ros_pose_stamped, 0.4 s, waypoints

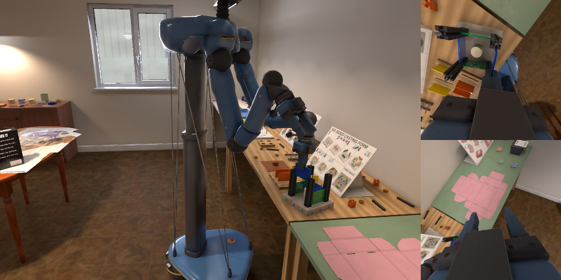R 463 -436 1257, 61 -35 -71, -50 -87 0, 60. L 472 -152 1010, 0 0 -100, -72 -70 0, 3. Base. Camera 429 -1400 1523, -29 90 -31, 95 31 1
right_pose: {position: {x: 0.4631, y: -0.4364, z: 1.2573}, orientation: {x: 0.893, y: -0.240, z: 0.368, w: 0.097}}
right_gripper: {position: 0.0600}
left_pose: {position: {x: 0.4716, y: -0.1517, z: 1.0098}, orientation: {x: -0.921, y: 0.390, z: 0.002, w: 0.002}}
left_gripper: {position: 0.0030}
base: {forward: 0.0000, left: 0.0000, turn_left: 0.000}

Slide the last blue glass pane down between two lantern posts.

right_pose: {position: {x: 0.4632, y: -0.4362, z: 1.2573}, orientation: {x: 0.893, y: -0.240, z: 0.368, w: 0.097}}
left_pose: {position: {x: 0.4716, y: -0.1512, z: 0.9439}, orientation: {x: -0.921, y: 0.390, z: 0.002, w: 0.002}}
left_gripper: {position: 0.0000}
base: {forward: 0.0001, left: -0.0001, turn_left: 0.000}
